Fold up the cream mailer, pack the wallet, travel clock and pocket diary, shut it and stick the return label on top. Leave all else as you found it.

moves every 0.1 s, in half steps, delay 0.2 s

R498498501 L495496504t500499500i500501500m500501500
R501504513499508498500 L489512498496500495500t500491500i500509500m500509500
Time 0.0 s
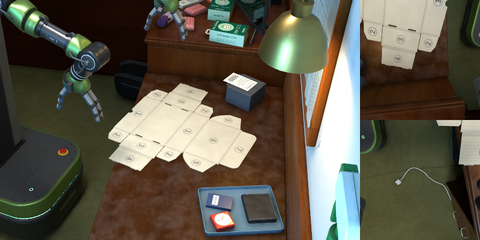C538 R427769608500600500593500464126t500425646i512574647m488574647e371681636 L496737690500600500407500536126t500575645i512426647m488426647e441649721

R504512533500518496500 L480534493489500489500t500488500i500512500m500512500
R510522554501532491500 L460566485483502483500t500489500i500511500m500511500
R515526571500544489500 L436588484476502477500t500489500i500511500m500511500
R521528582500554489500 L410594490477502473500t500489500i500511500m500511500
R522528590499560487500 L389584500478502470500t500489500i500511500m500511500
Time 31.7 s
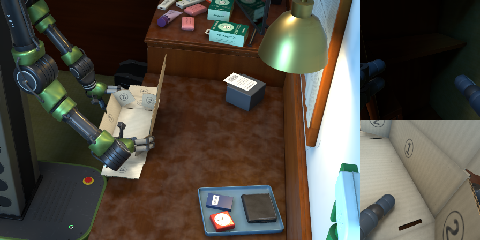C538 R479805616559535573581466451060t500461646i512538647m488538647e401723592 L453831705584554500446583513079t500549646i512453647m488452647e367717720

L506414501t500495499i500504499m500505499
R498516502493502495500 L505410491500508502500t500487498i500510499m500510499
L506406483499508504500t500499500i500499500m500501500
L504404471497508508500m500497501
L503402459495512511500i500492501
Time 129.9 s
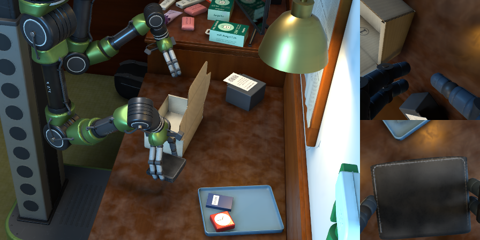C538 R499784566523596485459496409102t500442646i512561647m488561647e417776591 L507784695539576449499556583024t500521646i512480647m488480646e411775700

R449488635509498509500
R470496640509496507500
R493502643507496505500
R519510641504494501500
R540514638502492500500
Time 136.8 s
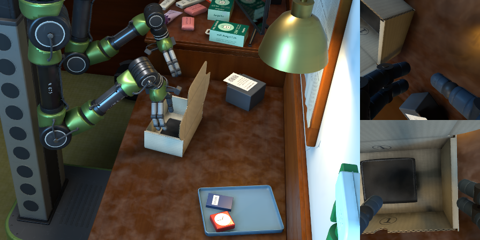C538 R498784620525597493471500404085t500448646i512550647m488550646e409776592 L507784695539576449499556583024t500521646i512480647m488480646e411775700

R478500364495526505500t500503500i500497500m500497500
R496508361493532505500t500510499i500492500m500492500
R514516361493538505500t500502500i500499500m500498500
R530522362493542505500t500499500i500499500m500501500
R543526366495544505500t500497500i500501500
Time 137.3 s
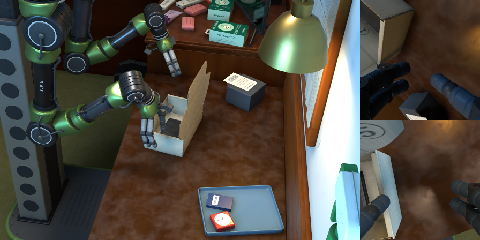C538 R492783594521597488458497409068t500457645i512543647m488542646e402776594 L507784695539576449499556583024t500521646i512480647m488480646e411775700

R554528369495546505500
R562528374496546503500
R569528377496544503500
R575526380496542501500
R582524385496542499500
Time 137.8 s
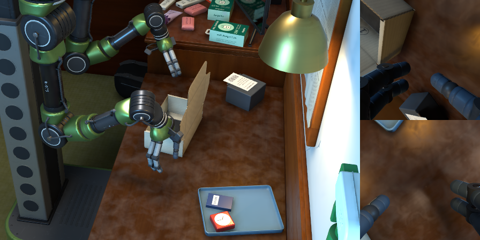C538 R502788568513597480434494425072t500455645i512543647m488544646e412776594 L507784695539576449499556583024t500521646i512480647m488480646e411775700

R589520388497540496500
R594516393497538494500
R600510398497536492500
R607506405497534492500
R617502412499532490500
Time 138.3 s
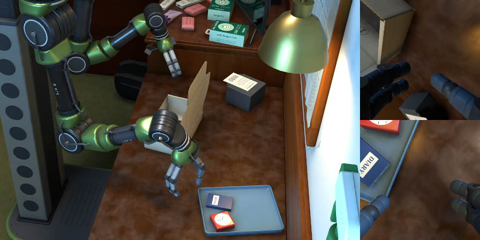C538 R518793546508597477416493446072t500455645i512543647m488544646e428775586 L507784695539576449499556583024t500521646i512480647m488480646e411775700

R622498422499530490500
R606494436499526490500
R582492456499520490500
R551494474
hold
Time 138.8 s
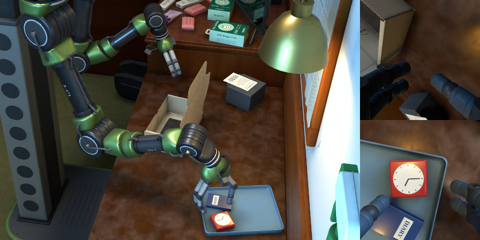C538 R538794531507597475407497462072t500455645i512543647m488544646e446769576 L507784695539576449499556583024t500521646i512480647m488480646e411775700

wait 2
R500498500
hold
R498502500t500501500m500499500
R498522500t500505500i500497500m500497500
R496544503t500501500i500499500m500499500
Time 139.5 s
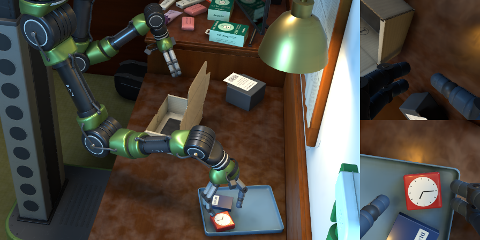C538 R544793528509596474406500467072t500455645i512543647m488544646e450767574 L507784695539576449499556583024t500521646i512480647m488480646e411775700

R496556503t500505500i500495500m500495500
R498558502t500499500i500500499m500499500
R500550500t500499500i500501500m500501500
R498546500i500502500m500502500
R498530500m500501500
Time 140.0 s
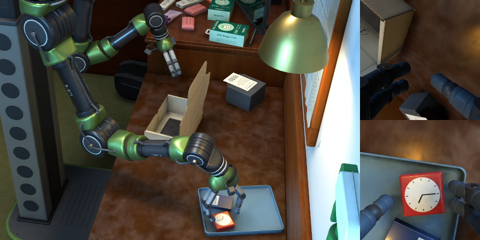C538 R544801528509596474406500467065t500459645i512540646m488540646e448768575 L507784695539576449499556583024t500521646i512480647m488480646e411775700

hold
hold
hold
Rt500504500i500496500m500496500
Rt500505500i500495500m500495500
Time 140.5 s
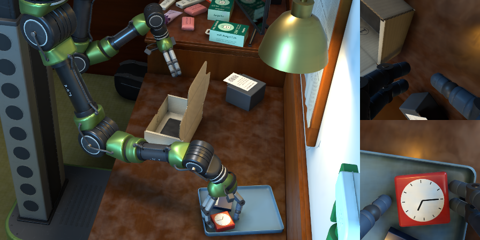C538 R544806528509596474406500467068t500457645i512542646m488542646e447769576 L507784695539576449499556583024t500521646i512480647m488480646e411775700

Rt500505500i500495500
Rt500505500i500495500
Rt500505500i500495500m500495500
Rt500500501i500499500
Rt500503500i500497500m500498501
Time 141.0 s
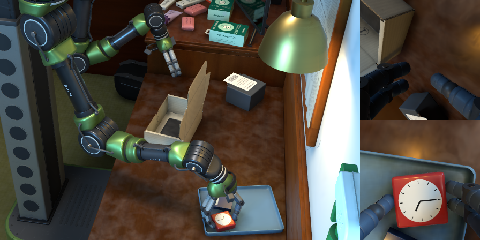C538 R544806528509596474406500467060t500462645i512537647m488540646e447769576 L507784695539576449499556583024t500521646i512480647m488480646e411775700

Rt500510498i500492499m500494500
Rt500516496i500487498m500489499
Rt500516496i500485498m500487499
R500498502t500516496i500483497m500486498
R500480500
R500462502t500515497
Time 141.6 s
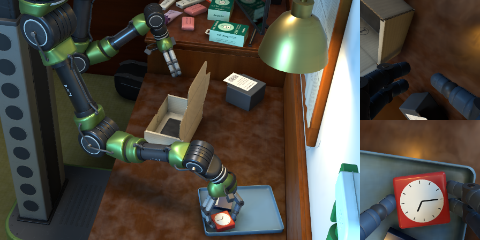C538 R544806528509596474406500467055t500466645i512537647m488538646e447769576 L507784695539576449499556583024t500521646i512480647m488480646e411775700

R485454510500494500500
R465460523500490502500
R434468544501482506500
R408470564501476508500
R394470578501470510500
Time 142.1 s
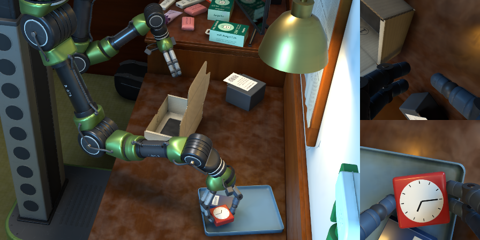C538 R542801530509596474407499464055t500466645i512537647m488538646e447769576 L507784695539576449499556583024t500521646i512480647m488480646e411775700

R389468587501466510500
R392466593501464510500
R397466598501462510500
R402464601499460508500
R404464605497458507500
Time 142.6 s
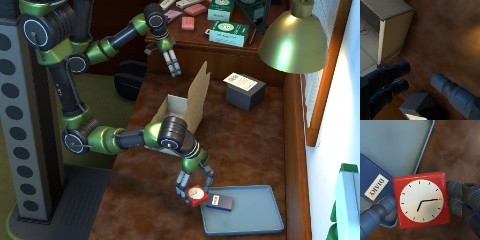C538 R524795543509597476415495448055t500466645i512537647m488538646e433774583 L507784695539576449499556583024t500521646i512480647m488480646e411775700

R409464608497456507500
R411462612497456505500
R418462615497456505500
R424464618496454503500
R435468625498454500500
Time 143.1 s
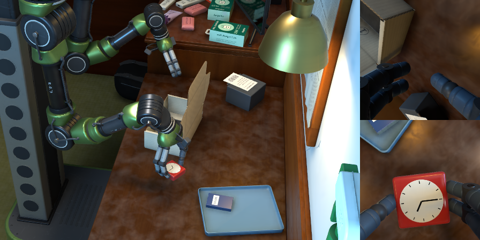C538 R504788566512597477435490425055t500466645i512537647m488538646e418776591 L507784695539576449499556583024t500521646i512480647m488480646e411775700

R446470631498456498500
R465478636499460496500
R484486640501464496500
R506496641505472495500
R524502640507480495500
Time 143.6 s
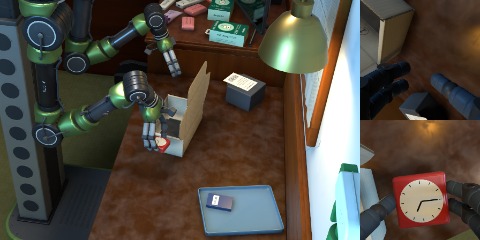C538 R494782588518596479457488410055t500466645i512537647m488538646e406776594 L507784695539576449499556583024t500521646i512480647m488480646e411775700

R538508638509488495500
R547512639511494494500
R553514640511498494500
R554514638511502494500
R546510619512504496500
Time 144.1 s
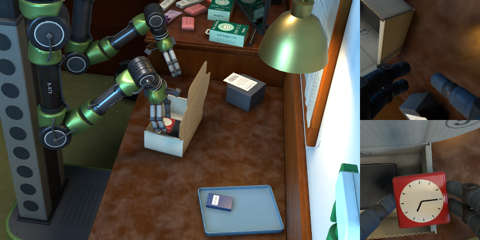C538 R498783615524596485469492405055t500466645i512537647m488538646e410776592 L507784695539576449499556583024t500521646i512480647m488480646e411775700

R536506592510504497500
R520502556
R510502529
hold
hold
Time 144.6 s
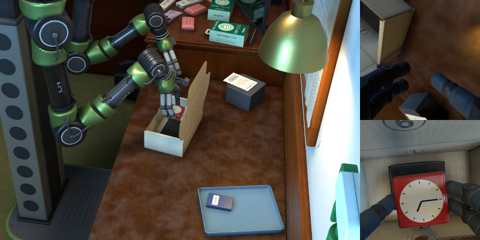C538 R506785636526596490467499405055t500466645i512537647m488538646e419776595 L507784695539576449499556583024t500521646i512480647m488480646e411775700

R498498500
hold
R498500498
R498518498
R498538500
R498558500
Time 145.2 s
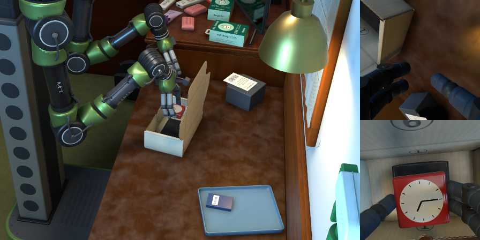C538 R507785637526596491467500406055t500466645i512537647m488538646e420776595 L507784695539576449499556583024t500521646i512480647m488480646e411775700

R496568501
R496570499502498500500
R496566499
R498550498
R498534498
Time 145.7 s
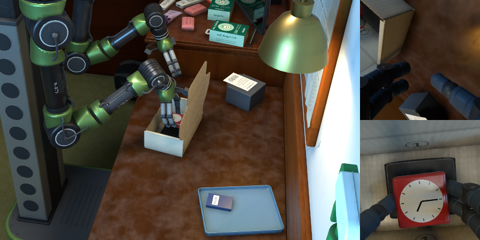C538 R507797637526596491468500405055t500466645i512537647m488538646e415776593 L507784695539576449499556583024t500521646i512480647m488480646e411775700

R498518500
hold
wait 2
R498498500
hold
hold
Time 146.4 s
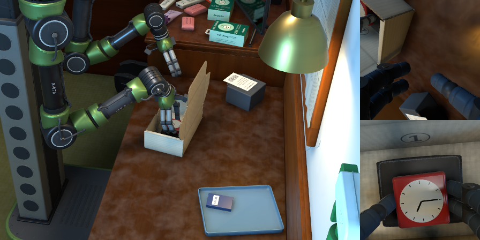C538 R507802637526596491468500405055t500466645i512537647m488537646e412776592 L507784695539576449499556583024t500521646i512480647m488480646e411775700

hold
Rt500513498i500486498m500489499
Rt500505499i500494499m500495499
Rt500499500i500501500m500501500
Rt500498500i500502500m500502500
Rt500498500i500503500m500503500
Rt500497500i500504500m500504500
Rt500497500i500504500m500504500
Ri500502500
hold
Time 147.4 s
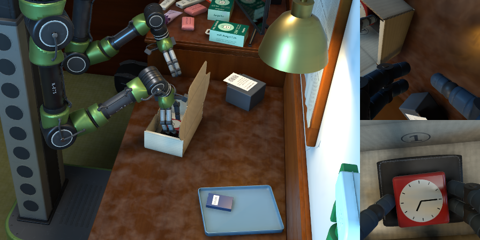C538 R507802637526596492468500405061t500462645i512540647m488540646e412776592 L507784695539576449499556583024t500521646i512480647m488480646e411775700

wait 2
R498476498
R498446500
R498420500498498498500t500498500m500499500
R498410500495494495500
R500422498488486490500
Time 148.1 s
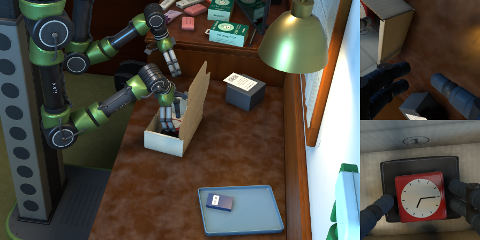C538 R507799637526596492468500405065t500460645i512542647m488543646e413776592 L507784695539576449499556583024t500521646i512480647m488480646e411775700

R499442496481476483500m500499501
R501462494474466477500
R499476494470460472500
R501482494465454469500
R501484494465452465500
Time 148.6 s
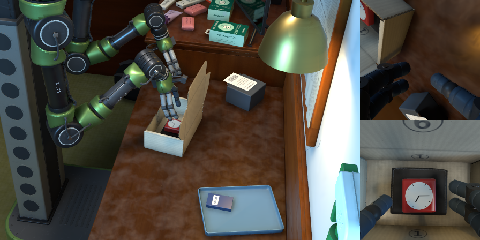C538 R507786637535593487478495403067t500458645i512542647m488542647e417776594 L507784695539576449499556583024t500521646i512480647m488480646e411775700

R501484494463450465500
R501486494463450465500
R501486494463450465500
R499486494463450465500
R497486494461450467500
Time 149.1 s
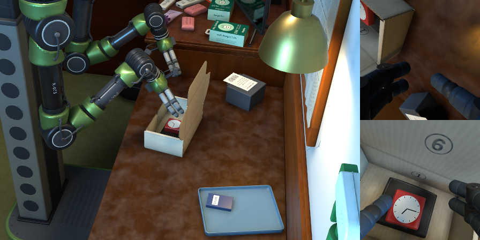C538 R508782635562576482509470405066t500458645i512542647m488542647e411776591 L507784695539576449499556583024t500521646i512480647m488480646e411775700

R497484496461450467500
R496484499459448468500
R496482499457448468500
R494482499455448468500
R492480501455448468500
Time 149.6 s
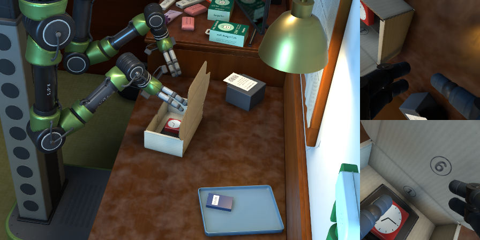C538 R509779635581558488527445421066t500458645i512542647m488542647e403776586 L507784695539576449499556583024t500521646i512480647m488480646e411775700

R490480503453448468500
R489480506451446469500
R487480506449446469500
R487480506445446472500
R484484504443446472500
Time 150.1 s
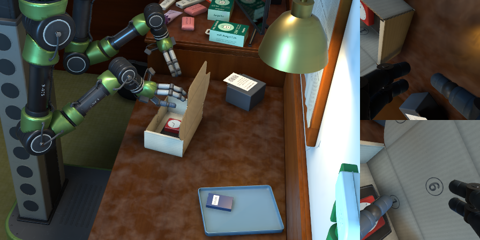C538 R508775635593537505535418454066t500458645i512542647m488542647e396774581 L507784695539576449499556583024t500521646i512480647m488480646e411775700

R484486502442446474500
R484492498440446474500
R483494496436446477500
R483500492434448479500
R480506489431448482500
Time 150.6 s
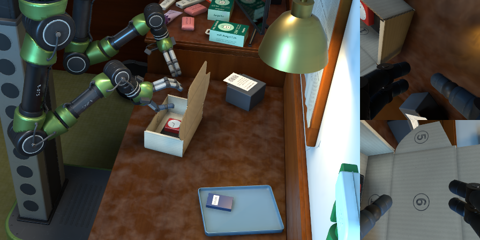C538 R505771636593526528527404501066t500458645i512542647m488542647e391772578 L507784695539576449499556583024t500521646i512480647m488480646e411775700

R479510483429450484500
R480512477427452486500
R484516470426454491500
R486520462426458493500
R487524453427462497500
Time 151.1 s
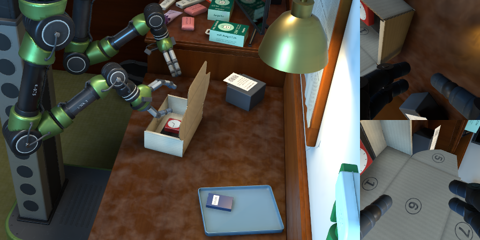C538 R502772634583532546505414550066t500458645i512542647m488542647e387771577 L507784695539576449499556583024t500521646i512480647m488480646e411775700

R488526447427466501500
R491526441430470504500
R492526434430472508500
R496526430433476510500
R497524424435480513500
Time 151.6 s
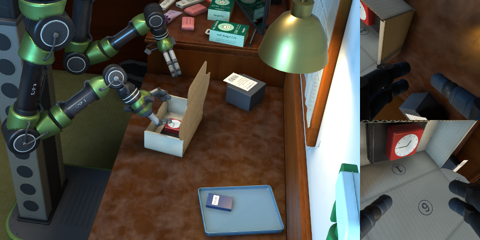C538 R499777625571553546485448584066t500458645i512542647m488542647e386771578 L507784695539576449499556583024t500521646i512480647m488480646e411775700

R496522420438486515500
R498520415440490519500
R497518411442492521500
R499516409445496522500
R499512407447500524500
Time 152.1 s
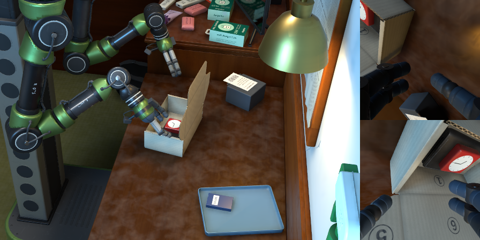C538 R498783610560575526475486596066t500458645i512542647m488542647e387772581 L507784695539576449499556583024t500521646i512480647m488480646e411775700

R500510405449502526500
R500506401452506529500
R501504399456510531500
R503502396458514532500
R507500396462518532500
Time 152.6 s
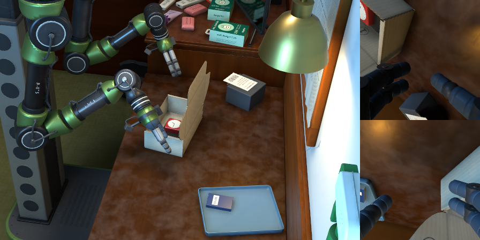C538 R498786591546589498474516595066t500458645i512542647m488542647e392774586 L507784695539576449499556583024t500521646i512480647m488480646e411775700

R513498393466522533500
R518498388471528535500
R536498384479536533500
R556500383488540530500
R581506391501542522500
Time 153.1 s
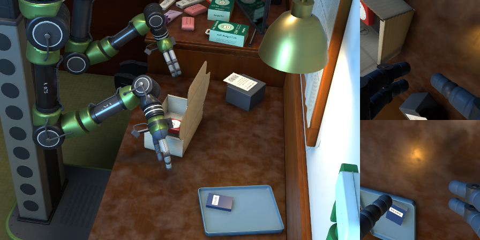C538 R500786567521593469480535591066t500458645i512542647m488542647e405776591 L507784695539576449499556583024t500521646i512480647m488480646e411775700

R603510404512540514500
R621516426523536503500
R630518449531532493500
R635520472538528486500
R638520490542524482500
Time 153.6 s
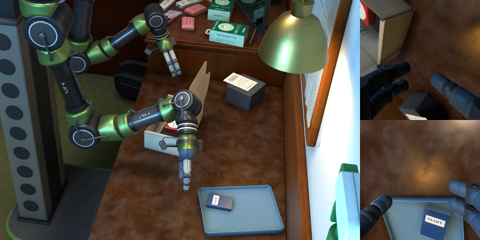C538 R518789548501596470501530596066t500458645i512542647m488542647e435774591 L507784695539576449499556583024t500521646i512480647m488480646e411775700

R623518500538520480500
R602514505532516483500
R568510506522510487500
hold
hold
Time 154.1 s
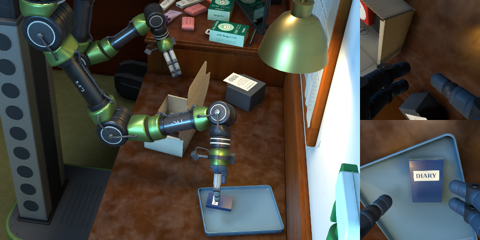C538 R543793547507600494518504598066t500458645i512542647m488542647e459764584 L507784695539576449499556583024t500521646i512480647m488480646e411775700

hold
R500498502
hold
hold
hold
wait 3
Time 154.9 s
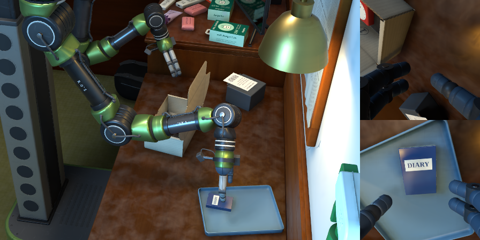C538 R546793548510599498519500598066t500458645i512542647m488542647e462763583 L507784695539576449499556583024t500521646i512480647m488480646e411775700

R492522501i500499500
R486544502
R486560502
R490560499500502500500
R496552499
R498546500
R498530500
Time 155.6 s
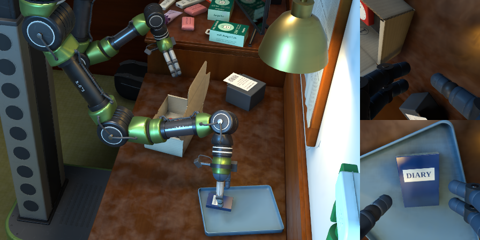C538 R544800548510599498519500598066t500458645i512541647m488542647e459764583 L507784695539576449499556583024t500521646i512480647m488480646e411775700

hold
hold
R498502500
hold
hold
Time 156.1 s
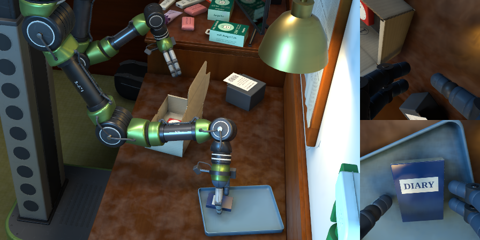C538 R544807548510599498520500598066t500458645i512541646m488542647e458765584 L507784695539576449499556583024t500521646i512480647m488480646e411775700

Rt500509500i500492500m500492499
Rt500512500i500488500m500488499
Rt500503500i500497500m500497500
Rt500504500i500495500m500497500
Rt500510498i500492499m500492499
Rt500517496i500486498m500487498
R496490501i500486498m500487498
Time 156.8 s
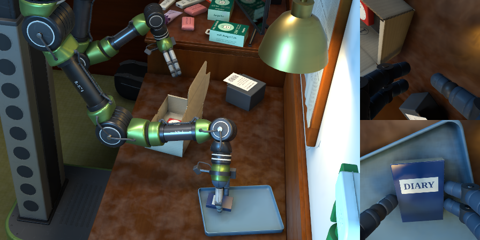C538 R544807548510599498520500598052t500466645i512536646m488535646e459765584 L507784695539576449499556583024t500521646i512480647m488480646e411775700

R494470503t500515496i500485497m500485497
R485454510496498499500i500485498
R467448523491496495500
R441450539487492492500
R415448555482490488500
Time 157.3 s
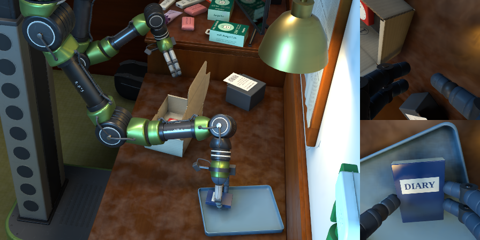C538 R543803549510599497519501598049t500468645i512534646m488534646e458765584 L507784695539576449499556583024t500521646i512480647m488480646e411775700

R396446566478488487500
R385442569476488487500
R381440568476488487500
R378436564476488489500
R378434562476488491500
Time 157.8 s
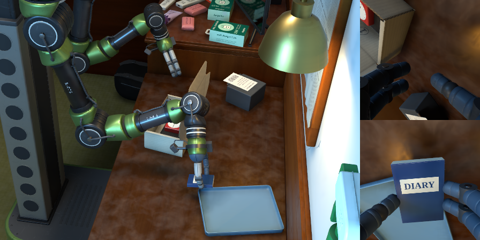C538 R526792559519597485513513598049t500468645i512534647m488534646e441773590 L507784695539576449499556583024t500521646i512480647m488480646e411775700

R377434558477486493500
R379432558477484495500
R379432558475482498500
R390436563476478500500
R405446568478474501500
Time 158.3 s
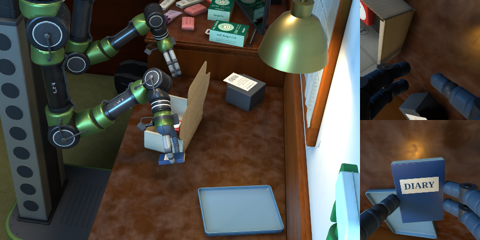C538 R503780571527592472505528596049t500468645i512534647m488534646e417776593 L507784695539576449499556583024t500521646i512480647m488480646e411775700

R433462581485470506500
R463484594490466512500
R494506608498462516500
R519526618503458520500
R537536626511458523500
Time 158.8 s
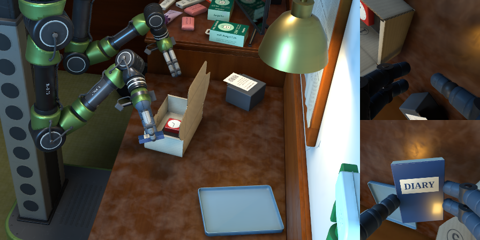C538 R488771586531589466486539591049t500468645i512534647m488534646e404776588 L507784695539576449499556583024t500521646i512480647m488480646e411775700

R549542628515460522500
R555542629520462523500
R557542629524464525500
R559536629528464524500
R561532628532464526500
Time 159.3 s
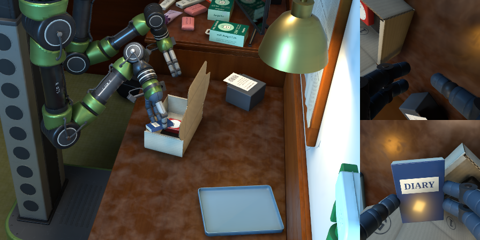C538 R495779610524595480457529586049t500468645i512534647m488534646e414776593 L507784695539576449499556583024t500521646i512480647m488480646e411775700

R558526617532468524500
R549520600527472520500
R537514571520480513500
R520506542513488508500
R509502519
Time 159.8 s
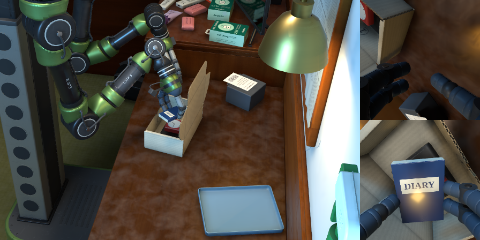C538 R505784632511599501438507578049t500468645i512534647m488534646e428775603 L507784695539576449499556583024t500521646i512480647m488480646e411775700

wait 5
R498500498
hold
hold
R498520498
R498542498
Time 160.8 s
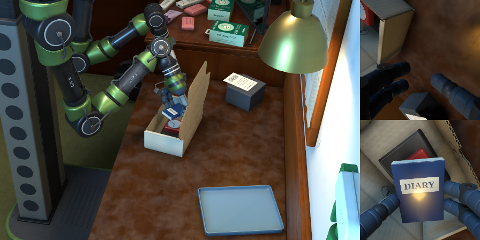C538 R508786638507599507434500575049t500468645i512534647m488534646e431774605 L507784695539576449499556583024t500521646i512480647m488480646e411775700

R498560498500502500500
R498564498
R498554498
R498538498
R498520500
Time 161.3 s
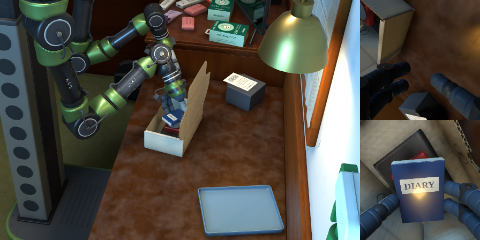C538 R508793638507600507434500575049t500468645i512534647m488534646e428775603 L507784695539576449499556583024t500521646i512480647m488480646e411775700

hold
hold
hold
Rt500508499i500493499m500493499
Rt500501500i500500501m500500501
Rt500499500i500502500m500502500
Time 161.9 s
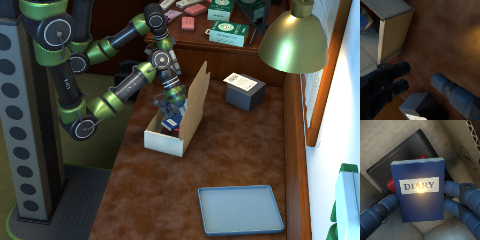C538 R508798638507599507434500575049t500468645i512534646m488533646e427775602 L507784695539576449499556583024t500521646i512480647m488480646e411775700

Rt500498500i500503500m500503500
Rt500497500i500504500m500504500
Rt500494500i500505500m500505500
Ri500503500m500503500
hold
